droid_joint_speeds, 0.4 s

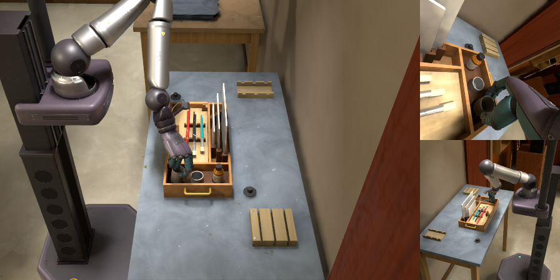R joints -34 65 -51 131 -22 -22 76, 384 -169 79, -13 -14 -98, 70 -71 1, 35, tips 15 20 124, 24 70 125, 7 70 125, -10 43 56, -22 42 51. Torso joints 821. Base. Camera 446 -1165 1108, 3 74 -67, 100 -2 2

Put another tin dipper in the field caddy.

[0.02, 0.03, 0.04, -0.04, 0.02, 0.01, 0.01, 0.79, 0.000, 0.000, 0.000, 0.000, 0.000, 0.000, 0.000, 0.000, 0.000, 0.000, 0.000, 0.000, 0.000, 0.000, 0.000, 0.000, 0.000, 0.000, 0.000]
